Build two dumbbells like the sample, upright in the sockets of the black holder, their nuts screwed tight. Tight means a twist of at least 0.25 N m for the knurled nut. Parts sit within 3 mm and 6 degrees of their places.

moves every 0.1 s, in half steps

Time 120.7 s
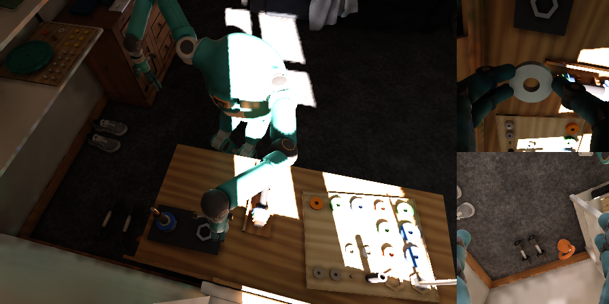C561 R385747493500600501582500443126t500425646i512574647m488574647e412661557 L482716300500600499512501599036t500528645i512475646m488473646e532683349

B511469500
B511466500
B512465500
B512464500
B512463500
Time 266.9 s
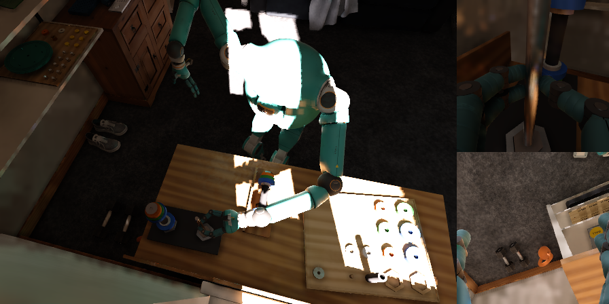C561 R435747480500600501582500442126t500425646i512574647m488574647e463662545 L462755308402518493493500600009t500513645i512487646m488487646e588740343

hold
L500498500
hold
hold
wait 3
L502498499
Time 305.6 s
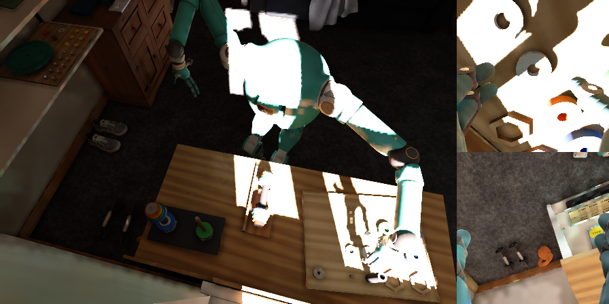C561 R435747480500600501582500442126t500425646i512574647m488574647e462662545 L630778284500600499565500576075t500547645i512454647m488455646e650715357

L500510500i500511500
L500516500t500495500i500505499m500505500
L500520500503500501500t500495500i500504499m500505500
L500524500t500495500i500502500m500504500
L500526500t500494500i500505500m500504500
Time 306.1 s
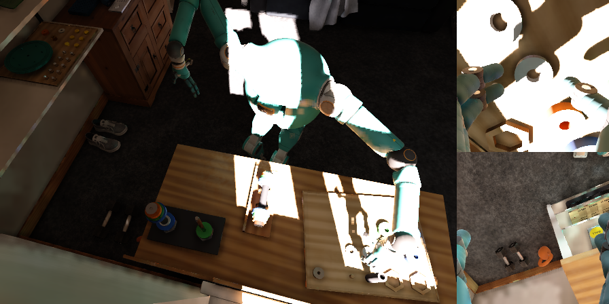C561 R435747480500600501582500443126t500425646i512574647m488574647e462662545 L630783284500600501565500576058t500539645i512463646m488463646e649718356

L500520500t500498500i500501500m500502500
L500516500t500491499i500507500m500507500
L500512500t500501500i500499500m500500501
L500510500m500499500
hold
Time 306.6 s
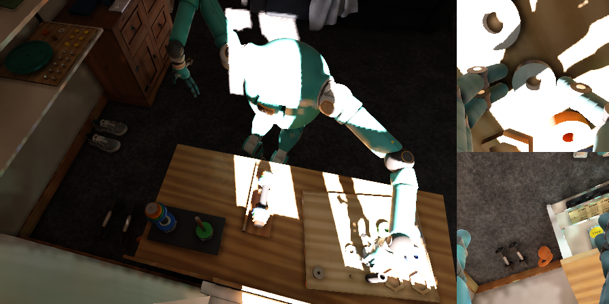C561 R435747480500600501582500443126t500425646i512574647m488574647e462662545 L630787284500600500565500576052t500535645i512466646m488466647e648720356

L500502500
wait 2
Lt500495500i500505500m500504500
hold
Lt500495500m500505500
Lt500495500i500504500m500504500
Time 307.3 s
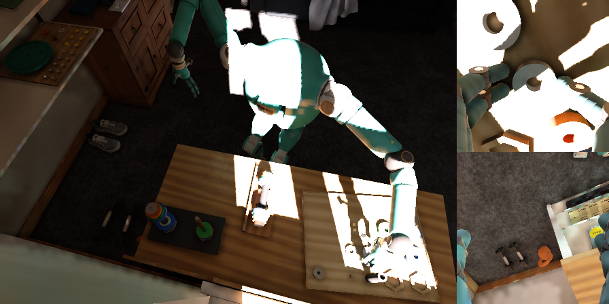C561 R435747480500600501582500443126t500425646i512574647m488574647e462662545 L630787284500600500565500576046t500532645i512469646m488468646e648720356

Lt500495500i500504500m500504500
Lt500495500i500504500m500504500
Lt500495500i500504500m500504500
Lt500501500i500504500m500499500
Lt500499500i500500501m500500501
Lt500493498i500503499m500504499
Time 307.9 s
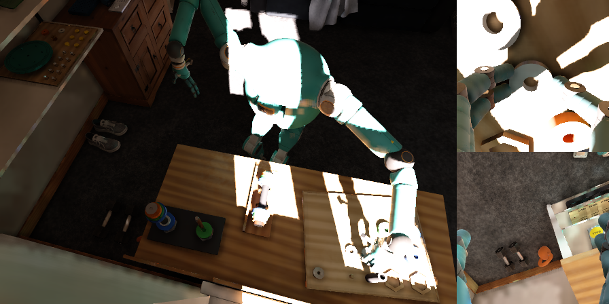C561 R435747480500600501582500443126t500425646i512574647m488574647e462662545 L630787284500600500565500576039t500528646i512473647m488471646e648720356

Lt500487496i500507498m500509498
Lt500484495i500511497m500512497
Li500511497m500512497
Li500512497m500513497
hold
hold
Li500511497
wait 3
L500492500
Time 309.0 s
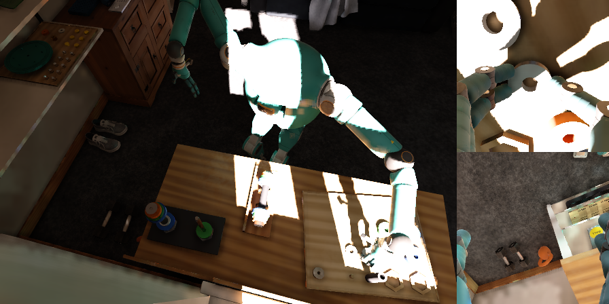C561 R435747480500600501582500443126t500425646i512574647m488574647e462662545 L630787284500600500565500576034t500525645i512474646m488472646e648720356

L500474500
L507454502
L517444507500496500500
L542448517500490500500e530450519
L567460528500484500500
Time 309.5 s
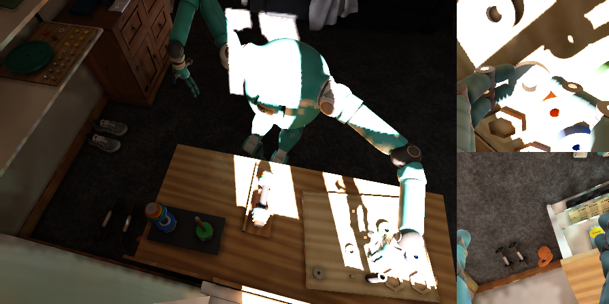C561 R435747480500600501582500442126t500425646i512574647m488574647e463662545 L633777285500600500563500578034t500525645i512474646m488472646e652712359

L584472534500478500500
L594482537500476500500
L599496540500478500500
L599510542500478500500
L597520540499478498500
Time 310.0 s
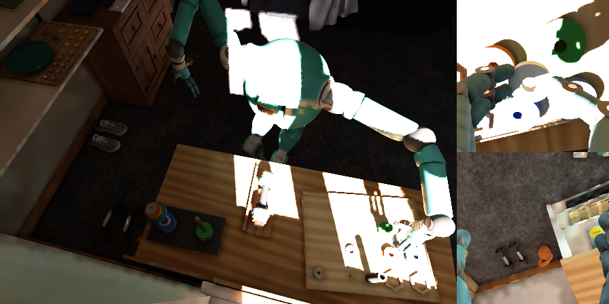C561 R435747480500600500582500443126t500425646i512574647m488574647e463663545 L660773296500600500545501589034t500525645i512474646m488472646e663706371

L592530540501478497500
L580530534502482499500
L559524524500490500500
L535516515
hold
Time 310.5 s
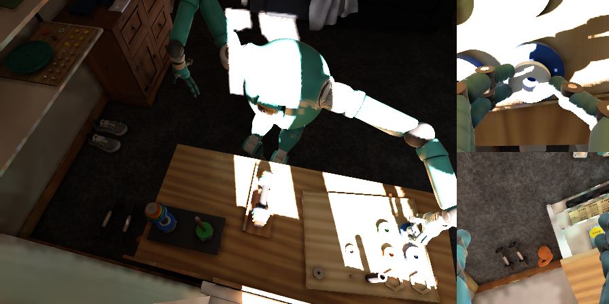C561 R435747480500600501582500442126t500425646i512574647m488574647e463663545 L678779304500600500533500594034t500525645i512474646m488472646e667710378

hold
hold
L500500500
L500502500
L500510500499500498500
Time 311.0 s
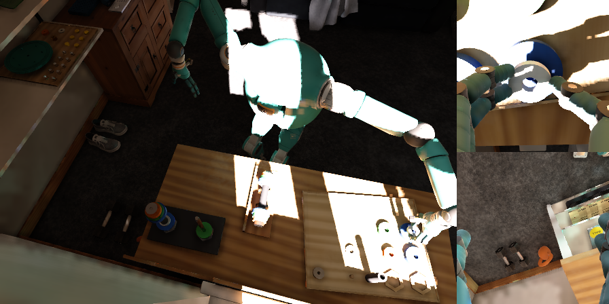C561 R435747480500600501582500443126t500425646i512574647m488574647e463663545 L678780304500600500533500594034t500525645i512474646m488472646e667710378

L500518500
L500520500499500498500
L500516500
hold
hold
Lt500490497i500508498m500509498
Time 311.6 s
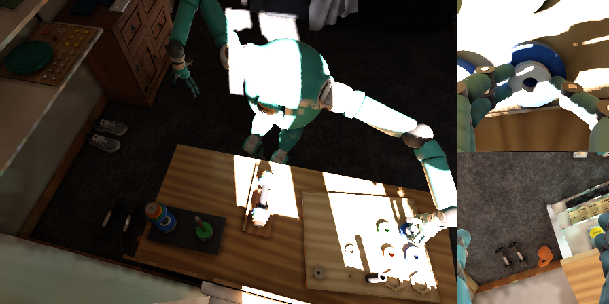C561 R435747480500600501582500443126t500425646i512574647m488574647e463663545 L678783304501600499533501594035t500525645i512474646m488472646e667712378

Lt500497499i500503499m500503499
Lt500501500i500499500m500499500
Lt500502500i500498500m500498500
Lt500503500i500497500m500497500
L500502500t500504500i500495500m500495500
Lt500513500i500486500m500486500
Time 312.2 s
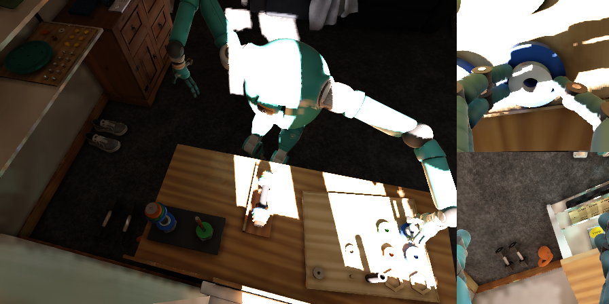C561 R435747480500600501582500443126t500425646i512574647m488574647e463663545 L678783304501600499533500594043t500530645i512471646m488468646e667712378

Lt500522500i500475500m500475500
Lt500522500i500470499m500471499
Lt500513500i500478499
Li500495500m500498500
Li500505501m500504500
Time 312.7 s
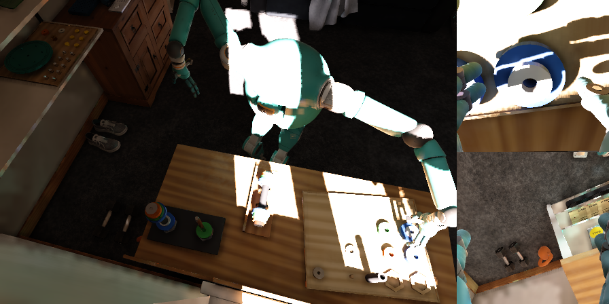C561 R435747480500600501582500443126t500425646i512574647m488574647e463663545 L678784304501600499533500594092t500553645i512442646m488443646e667712378

Lm500506500
Lm500504500
L500498500
L500484500
L500470500497504497500
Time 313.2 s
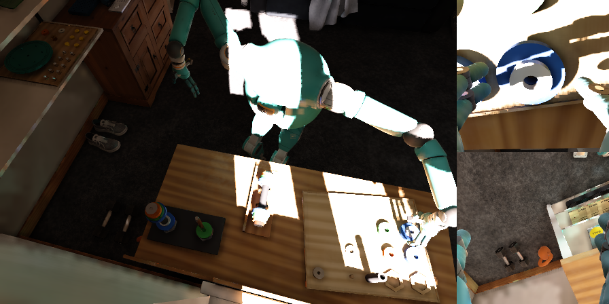C561 R435747480500600501582500443126t500425646i512574647m488574647e463663545 L678782304501600499533500594088t500553645i512447647m488448646e667711378

L501470502485520482500
L499478504473534465500
L494486508469540460500
L490492508470538464500
L488498508477530472500
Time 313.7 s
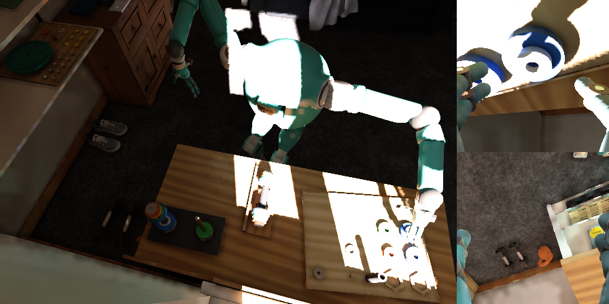C561 R435747480500600501582500442126t500425646i512574647m488574647e463663545 L678777305527592471562507578088t500553645i512447647m488448646e675705393

L488500508485522480500
L493500505492512488500
hold
hold
hold
L503524497
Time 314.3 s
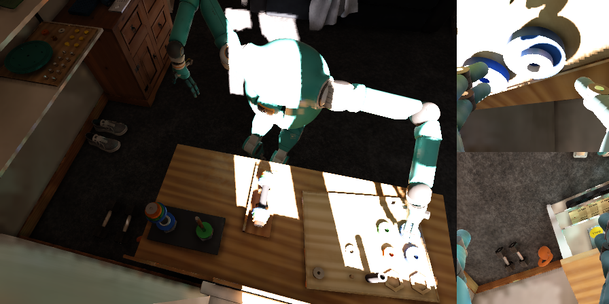C561 R435747480500600501582500443126t500425646i512574647m488574647e463663545 L676777306531588464568506573088t500553645i512447647m488448646e676705397

L504544492
L506546492
L506538492
L503522497
hold
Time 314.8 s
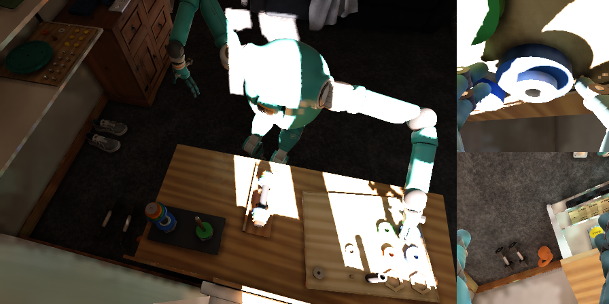C561 R435747480500600501582500443126t500425646i512574647m488574647e463663545 L678787304531588464568506573088t500553645i512447647m488448646e675709394

hold
hold
hold
Le500518506
Le500546519
Le496562520
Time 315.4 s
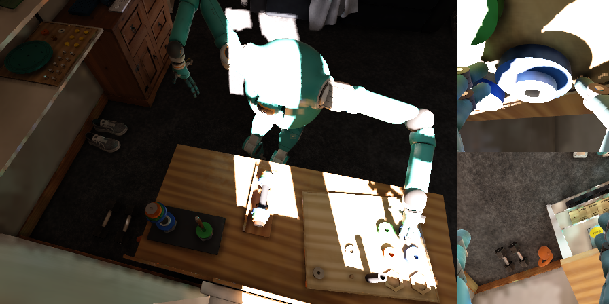C561 R435747480500600501582500443126t500425646i512574647m488574647e463662545 L678786304531588464568506573088t500553645i512447647m488448646e675714396

L500502500e494560519
Le494544513
L500502500500500500500
hold
hold
Lt500498500i500504500m500505500
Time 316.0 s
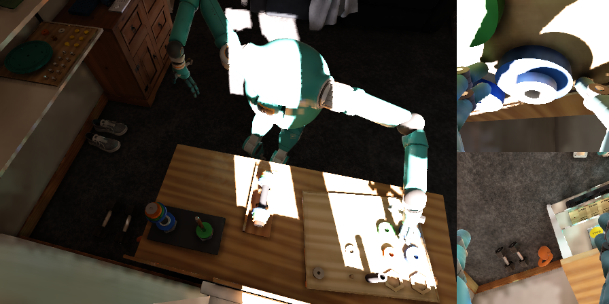C561 R435747480500600501582500443126t500425646i512574647m488574647e463663545 L678787304531588464568506573088t500553645i512447647m488448646e674723398

Lt500490500i500512500m500513500
Li500512500m500513500
Lt500490500i500512500m500506500
Lt500494500i500501500m500505500
Lt500501500i500504500
